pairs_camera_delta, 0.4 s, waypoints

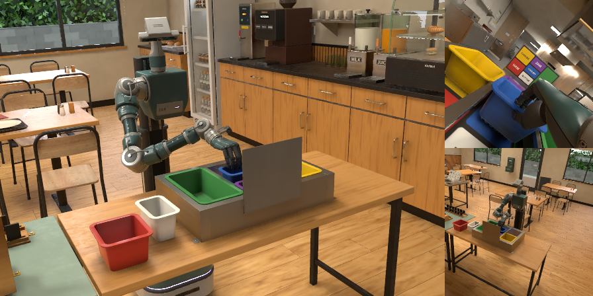R 59 72 1795, 33 94 -11, 54 -29 -79, 0, tips 15 36 124, 22 51 125, 4 51 124, -12 48 121, -28 50 110. Base. Camera 756, -4 -95 -31

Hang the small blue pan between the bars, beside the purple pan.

position x=+2 y=+21 z=+4 rotation rx=-0.1 ry=+0.0 rz=-0.1 thumb thumb_x=-1 thumb_y=+17 thumb_z=-6 index index_x=-2 index_y=-14 index_z=-6 middle middle_x=+0 middle_y=-1 middle_z=+0 ring ring_x=+0 ring_y=-4 ring_z=-1 little little_x=+0 little_y=-1 little_z=-1 | base forward=+0 left=+0 turn_left=+0.0
